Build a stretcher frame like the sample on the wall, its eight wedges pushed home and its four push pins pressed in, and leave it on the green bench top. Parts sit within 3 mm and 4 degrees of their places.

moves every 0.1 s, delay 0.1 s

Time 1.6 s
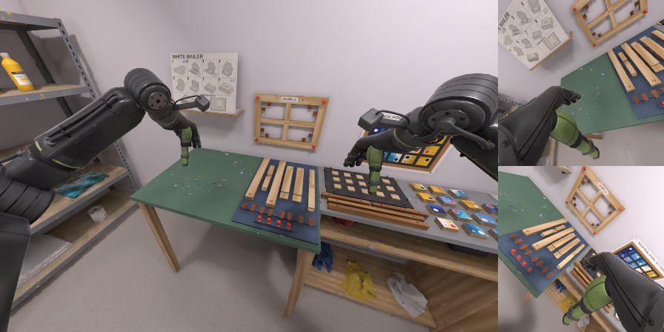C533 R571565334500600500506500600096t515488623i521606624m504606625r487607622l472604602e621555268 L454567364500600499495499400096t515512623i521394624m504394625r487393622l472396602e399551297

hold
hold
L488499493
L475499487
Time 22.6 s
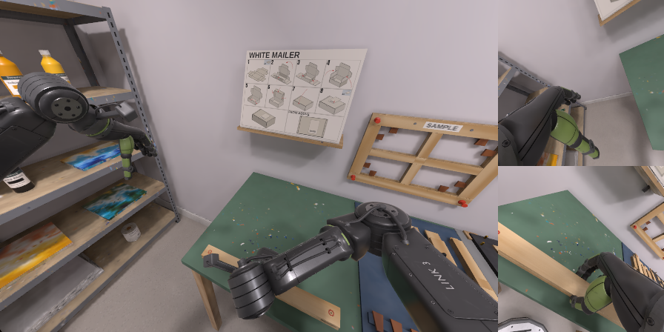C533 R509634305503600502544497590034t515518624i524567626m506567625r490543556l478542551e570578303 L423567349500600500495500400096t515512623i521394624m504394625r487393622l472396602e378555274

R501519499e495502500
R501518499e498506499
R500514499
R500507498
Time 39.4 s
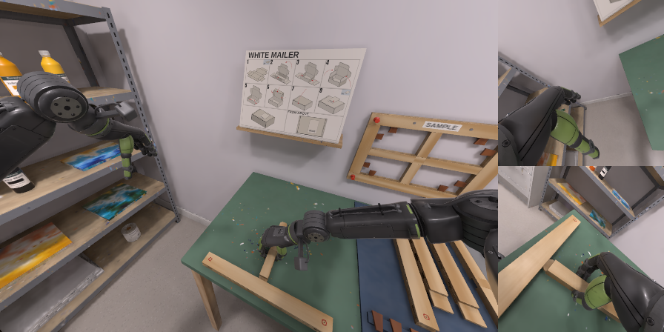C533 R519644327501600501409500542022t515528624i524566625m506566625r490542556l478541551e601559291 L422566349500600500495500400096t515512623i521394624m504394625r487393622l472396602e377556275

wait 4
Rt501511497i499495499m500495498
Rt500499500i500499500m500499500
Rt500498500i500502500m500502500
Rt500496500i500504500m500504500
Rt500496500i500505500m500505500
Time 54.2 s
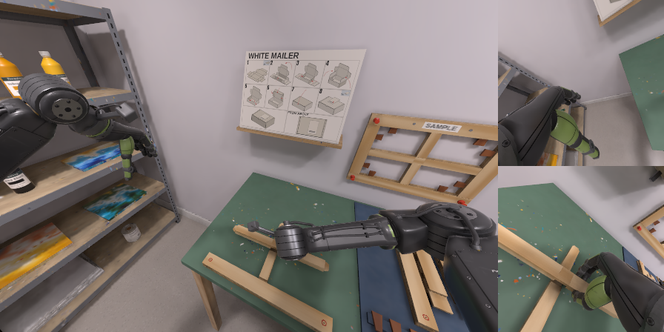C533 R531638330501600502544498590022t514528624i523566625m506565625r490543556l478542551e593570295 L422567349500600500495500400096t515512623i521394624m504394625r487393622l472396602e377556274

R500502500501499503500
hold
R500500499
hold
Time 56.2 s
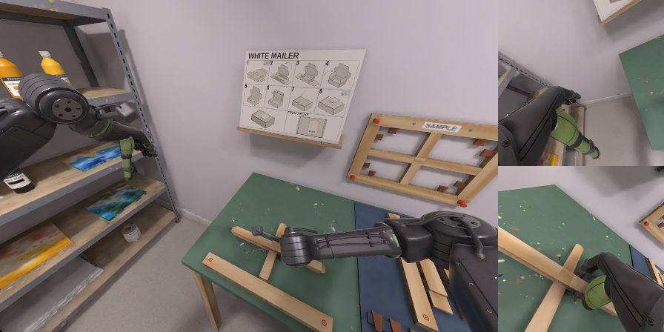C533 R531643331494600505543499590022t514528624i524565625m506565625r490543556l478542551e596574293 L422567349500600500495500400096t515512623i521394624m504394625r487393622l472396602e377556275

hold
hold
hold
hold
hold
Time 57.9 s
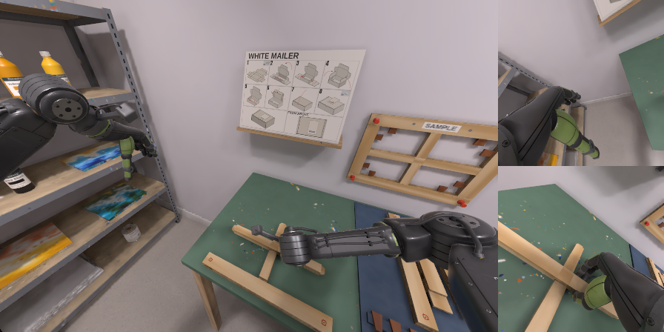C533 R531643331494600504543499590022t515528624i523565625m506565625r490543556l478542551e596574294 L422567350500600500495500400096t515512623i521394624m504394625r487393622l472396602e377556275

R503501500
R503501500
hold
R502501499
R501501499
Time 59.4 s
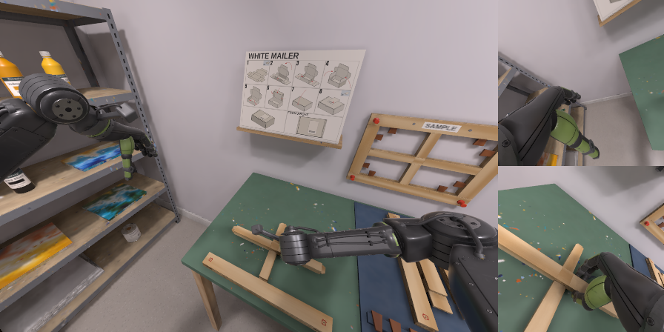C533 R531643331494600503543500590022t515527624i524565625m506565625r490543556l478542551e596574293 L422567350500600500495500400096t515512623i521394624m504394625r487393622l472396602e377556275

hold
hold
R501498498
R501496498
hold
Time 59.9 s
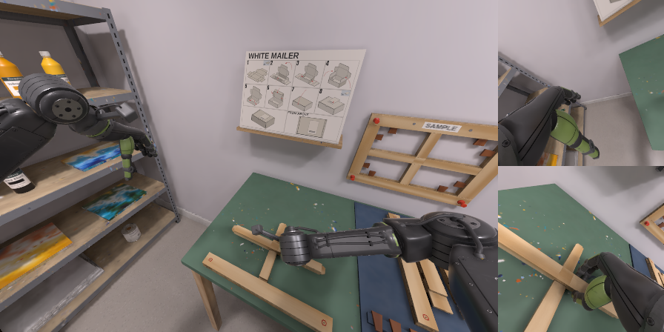C533 R531642330494600503543500590022t515527624i524565625m506565625r490543556l478542551e596574293 L422567349500600500495500400096t515512623i521394624m504394625r487393622l472396602e377556274

hold
hold
hold
hold
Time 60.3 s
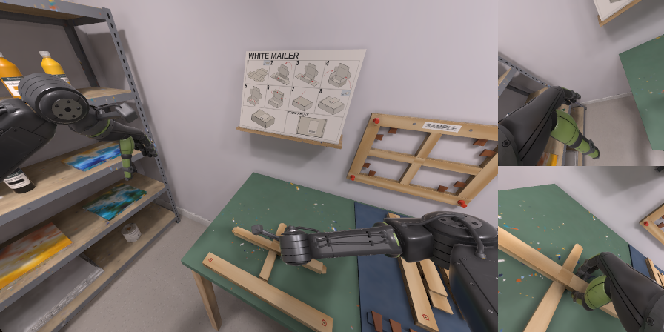C533 R531642330494600503543500590022t515527624i524565625m506565625r490543556l478542551e596574293 L422567349500600500495500400096t515512623i521394624m504394625r487393622l472396602e377556274

hold
R500500500500501499500
R500502500500501498500
R501503499
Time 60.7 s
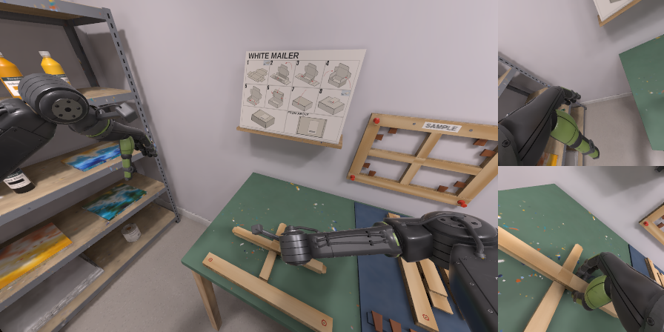C533 R531642331495600503544499590022t515527624i524565625m506565625r490543556l478542551e595574293 L422567349500600500495500400096t515512623i521394624m504394625r487393622l472396602e377556274

R501504499
R501499499
hold
R501499499
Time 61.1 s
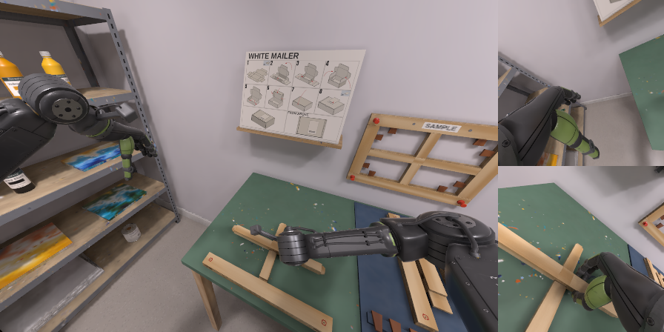C533 R531643331496600503544499590022t515527624i524565625m506565625r490543556l478542551e595575294 L422567350500600500495500400096t515512623i521394624m504394625r487393622l472396602e377556275

hold
hold
hold
R501500499
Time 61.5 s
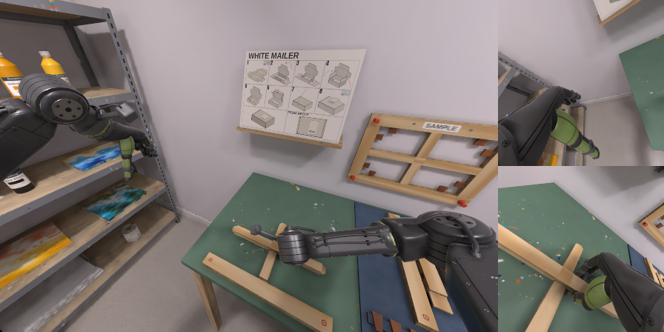C533 R531642331496600503544499590022t515527624i524565625m506565625r490543556l478542551e595575294 L422567349500600500495500400096t515512623i521394624m504394625r487393622l472396602e377556274

R501501499499499500500
hold
R500500498
R499500498
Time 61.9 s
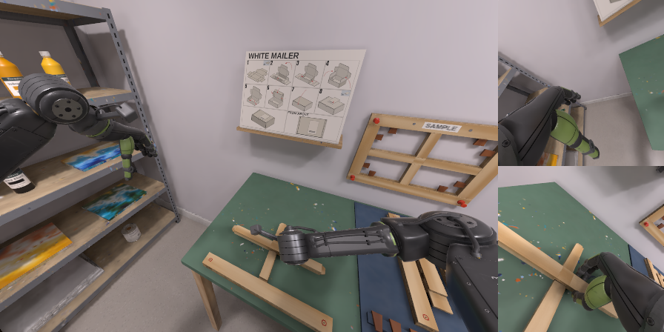C533 R531643331496600503543499590022t515527624i524565625m506565625r490543556l478542551e595575294 L422567349500600500495500400096t515512623i521394624m504394625r487393622l472396602e377556275

R498500498
R500500498
R501500499
R502500499
R503500500
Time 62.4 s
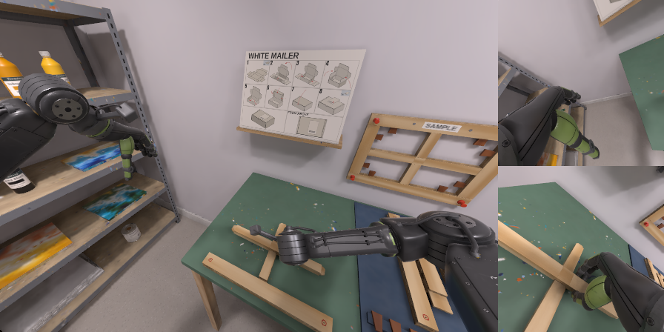C533 R531643330496600503543499590022t515527624i524565625m506565625r490543556l478542551e595575294 L422567349500600500495500400096t515512623i521394624m504394625r487393622l472396602e377556274

R503500500
R503500500
R504500500
hold
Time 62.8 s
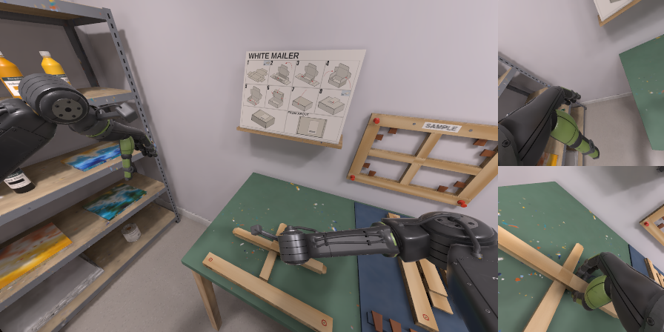C533 R532643331496600502543500590022t515527624i524565625m506565625r490543556l478542551e595575293 L422567349500600500495500400096t515512623i521394624m504394625r487393622l472396602e377556275

hold
R499498499
R498498499
R498499499
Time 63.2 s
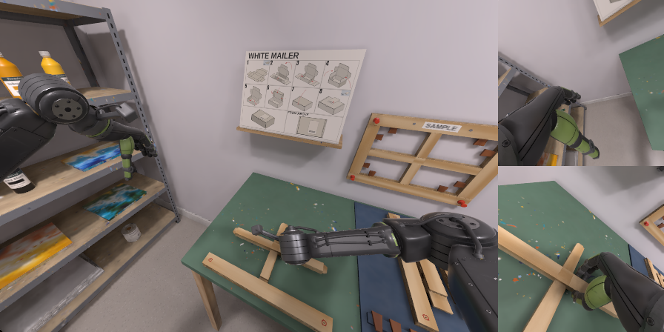C533 R532643331496600502543500590022t515527624i524565625m506565625r490543556l478542551e595575293 L422567349500600500495500400096t515512623i521394624m504394625r487393622l472396602e377556274

hold
hold
hold
hold
R501501499501501501500
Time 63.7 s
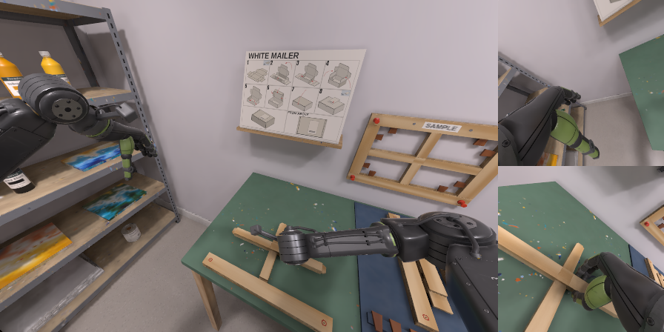C533 R531643331496600502543500590022t515527624i524565625m506565625r490543556l478542551e595575294 L422567349500600500495500400096t515512623i521394624m504394625r487393622l472396602e377556274

R501503499
R501503499
R501503499500501500500
R501503499
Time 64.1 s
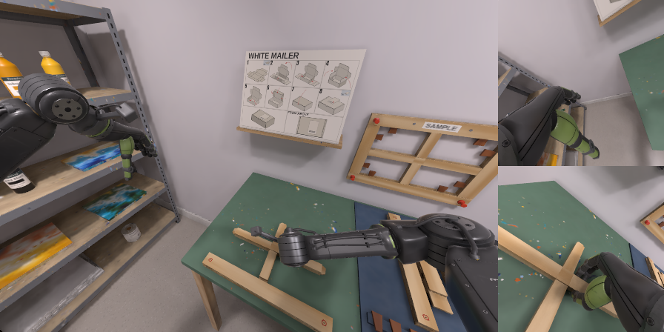C533 R531644331495600503544499590022t515527624i524565625m506565625r490543556l478542551e595576293 L422567349500600500495500400096t515512623i521394624m504394625r487393622l472396602e377556274

R501502499
R501499499
hold
hold
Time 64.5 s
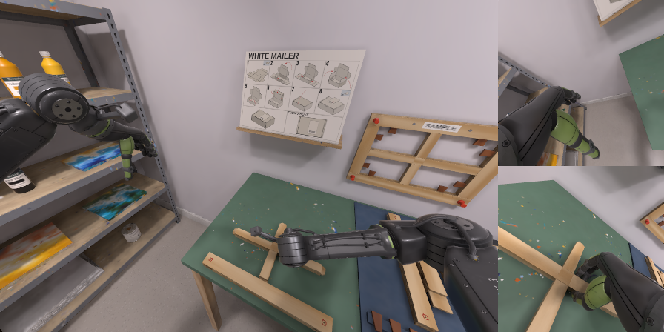C533 R531645331496600503545499589022t515527624i524565625m506565625r490543556l478542551e595576294 L422567350500600500495500400096t515512623i521394624m504394625r487393622l472396602e377556275

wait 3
Rt501511498i499495499m500495499
Rt499500500i500499500m500499500
Rt500498500i500502500m500502500
Rt500496500i500504500m500504500
Rt500495500i500507500m500507500r500499502l500499501
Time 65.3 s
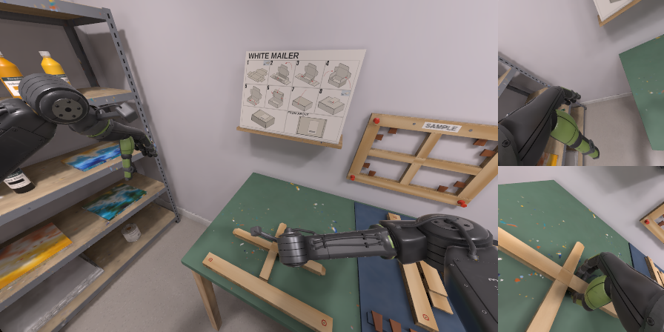C533 R531645331496600503545499589026t514525624i524566625m506566625r490543556l478542551e595576293 L422567349500600500495500400096t515512623i521394624m504394625r487393622l472396602e377556274

Rt501496500r500497503l500500503
Rt501498500i500503500r500498506l501498505
Rm500501500r500499504l500499503
Rl501497504
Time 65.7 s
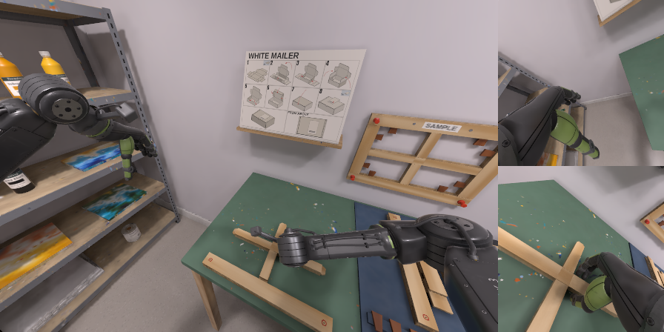C533 R531645331496600503545499589036t515521624i524572625m506572625r490540560l478540555e595576293 L422567349500600500495500400096t515512623i521394624m504394625r487393622l472396602e377556274

Rr500500502
Rl501499503
Rr500500502
R501495499r500500502
R501487499r500500502l500501501
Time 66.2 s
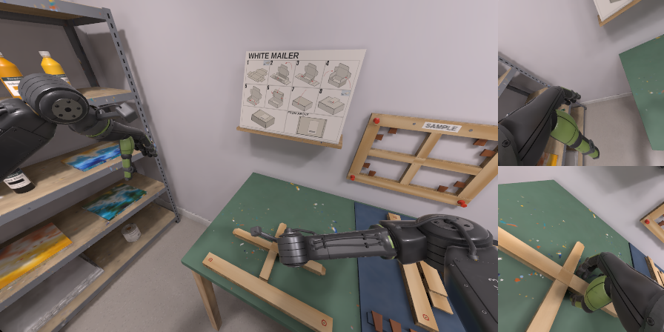C533 R531645331496600503545499589037t515521624i524572625m506573625r490540563l479538558e595576293 L422567349500600500495500400096t515512623i521394624m504394625r487393622l472396602e377556274

R501482499r500500502
R500482499
R500487499
hold
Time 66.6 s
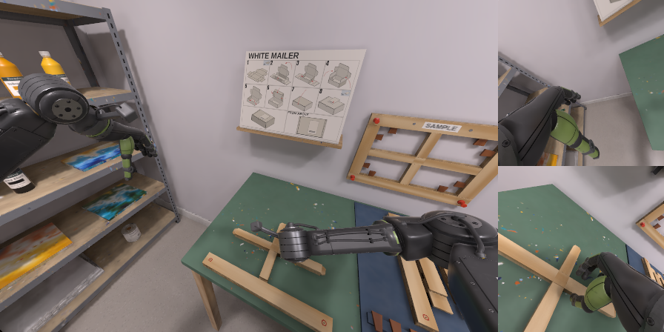C533 R531639330495600503545499589037t515521624i524572625m506573625r490540565l479539559e596574293 L422567349500600500495500400096t515512623i521394624m504394625r487393622l472396602e377556274

R501498499
hold
hold
R508493499500502500500t500495500i500506500m500506500
R517488498500505500500
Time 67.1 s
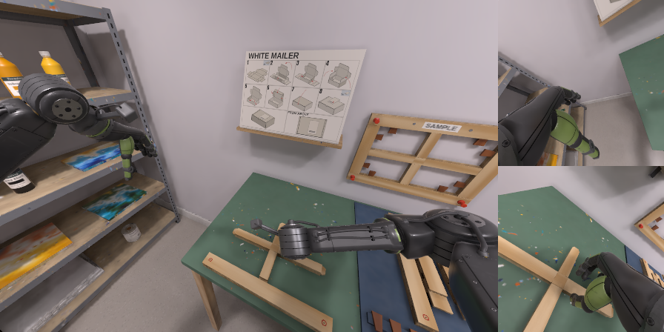C533 R531637331496600503545499589037t515521624i524572625m506573625r490540566l479539559e596573293 L422567349500600500495500400096t515512623i521394624m504394625r487393622l472396602e377556274

R532491498500510500500t500495500e519492488
R545497497500515499500e525493483
R552499497500517499500e526496479
R554499497499518500500e526498476
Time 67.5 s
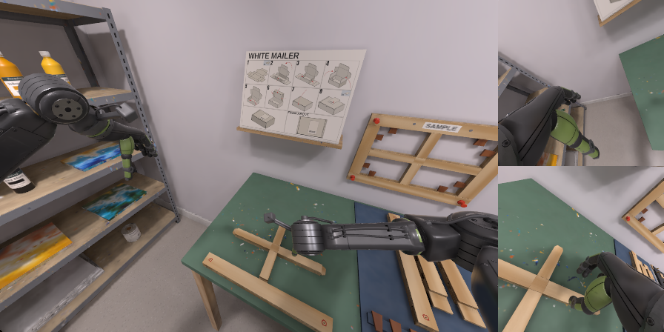C533 R544634330496600503557499582047t515516624i524578625m506578625r490540566l479539559e604570288 L422567349500600500495500400096t515512623i521394624m504394625r487393622l472396602e377556274

R553499497499518500500e527497474
R553499496500518499500e523496475
R553499496500518499500e522496474
R554499497499518499500e518496476
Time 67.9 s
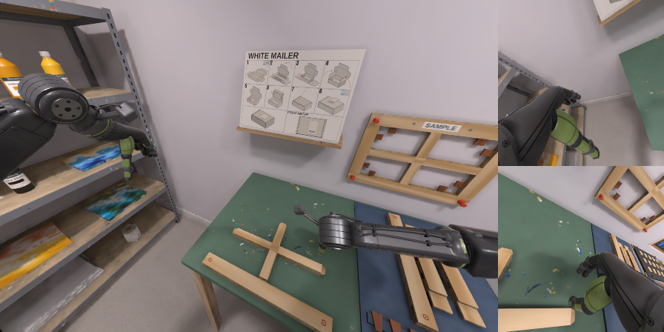C533 R567634329497600504577500564048t515515624i524578625m506578625r490540566l479539559e615569277 L422567350500600500495500400096t515512623i521394624m504394625r487393622l472396602e377556274

R553500497499518499500e517497476
R553499497500518499500e515496477
R553499497500518500500
R553499497500518500500
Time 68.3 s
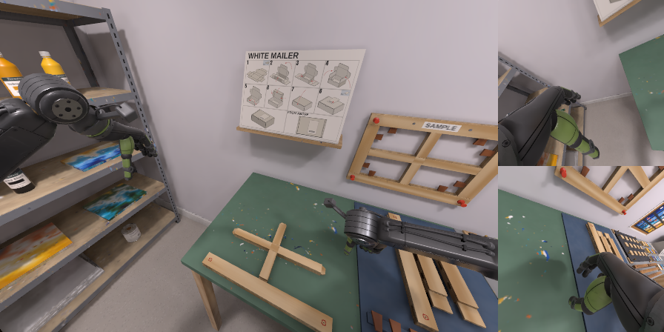C533 R590634327499600503591500540048t515515624i524578625m506578625r490540566l479539559e623567266 L422567350500600500495500400096t515512623i521394624m504394625r487393622l472396602e377556275

R553499497499518499500
R552499497499518499500
R553499497500518499500
R552499496500518500500e504495491
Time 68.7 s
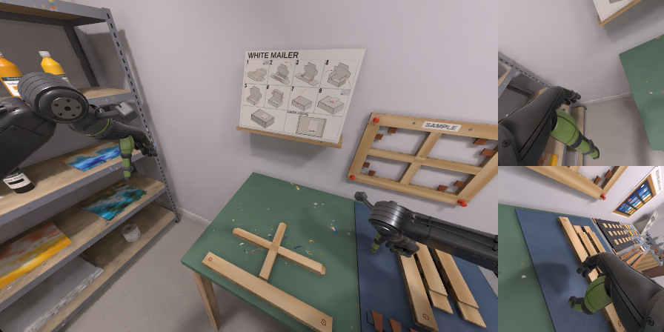C533 R613634326500600502599500514048t515515624i524578625m506578625r490540566l479539560e626566258 L422566350500600500495500400096t515512623i521394624m504394625r487393622l472396602e377556275

R552499496500518500500
R553498497500518499500
R552499497499517499500
R552499497499518500500
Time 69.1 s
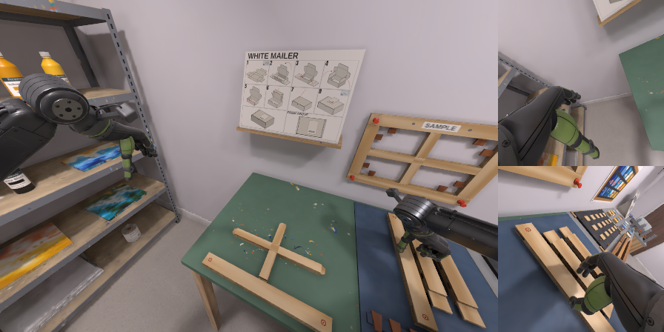C533 R637634325500600502599500487048t515515624i524578625m506578625r490540566l479539559e628565255 L422567350500600500495500400096t515512623i521394624m504394625r487393622l472396602e377556275

R550499497500517500500
R547499497500516499500
R534502498500512499500
R522504498500508499500
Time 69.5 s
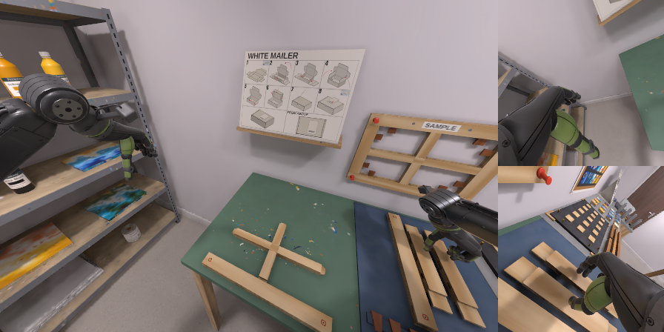C533 R658634324500600501592501462048t515515624i524578625m506578625r490540566l479539560e626567259 L422567350500600500495500400096t515512623i521394624m504394625r487393622l472396602e377556275

R510502499
hold
hold
hold
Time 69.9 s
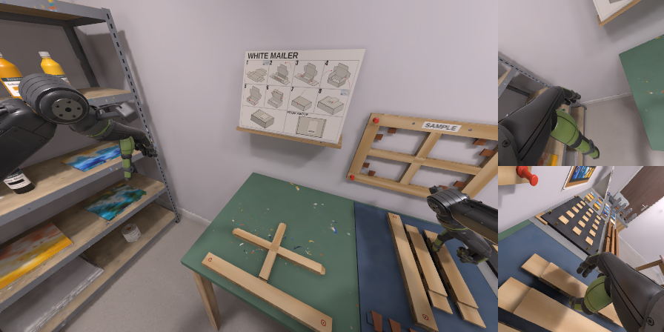C533 R665636323500600501590500455048t515515624i524578625m506578625r490540566l479539560e625568261 L422567350500600500495500400096t515512623i521394624m504394625r487393622l472396602e377556274

hold
hold
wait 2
R498498499
hold
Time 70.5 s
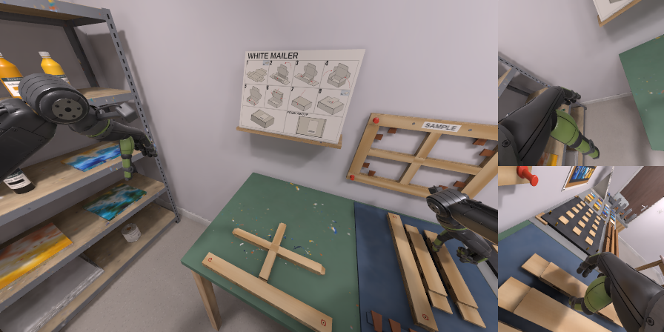C533 R664636323501600501590500456048t515515624i524578625m506578625r490540566l479539560e625568261 L422567350500600500495500400096t515512623i521394624m504394625r487393622l472396602e377556275

hold
hold
R501505498
R502511496501501501500e499500502
R501512497e499502503
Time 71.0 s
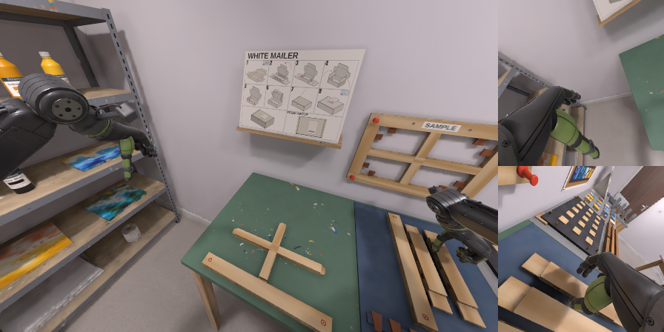C533 R665636323501600501590500456048t515515624i524578625m506578625r490540566l479539559e625569261 L422567350500600500495500400096t515512623i521394624m504394625r487393622l472396602e377556275

R500508499e498503503
R499507499
R500505498
hold
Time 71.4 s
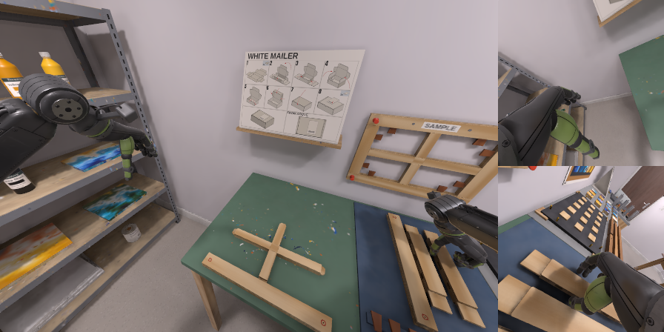C533 R665642323500600502589501455048t515515624i524578625m506578625r490540566l479539560e624570262 L422567350500600500495500400096t515512623i521394624m504394625r487393622l472396602e377556274

R500500499
hold
hold
R499498499t500507500i500495500m500495500
R499498499499499499500
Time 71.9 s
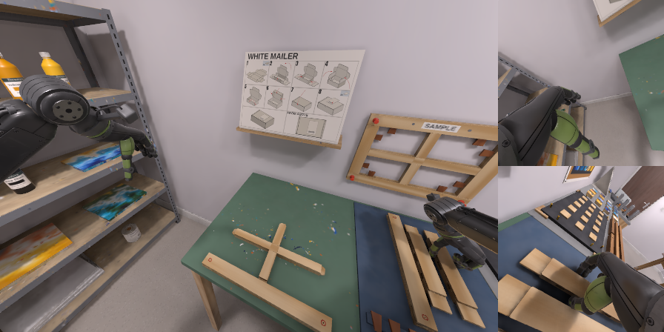C533 R665643323500600502589501455048t515515624i524578625m506578625r490540566l479539560e624570262 L422567350500600500495500400096t515512623i521394624m504394625r487393622l472396602e377556274

Ri500495500m500495500
R499498499500500500500t500499500i500494500m500495500
Ri500499500m500495500
Rt500508498i499497499m500497499
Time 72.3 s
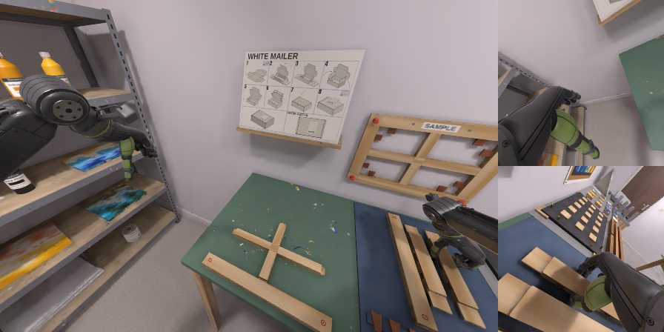C533 R665643322500600501589500455038t515520625i524573626m506573625r490540566l479539560e624570262 L422567350500600500495500400096t515512623i521394624m504394625r487393622l472396602e377556274

Rt501519496i499494498m500496498r500500497l500500497
Rt502525494i499491498m500493497
R500497499t502522495i499490498r500500497l501500497
R500489499i499488498m499490497r500500497l501501498
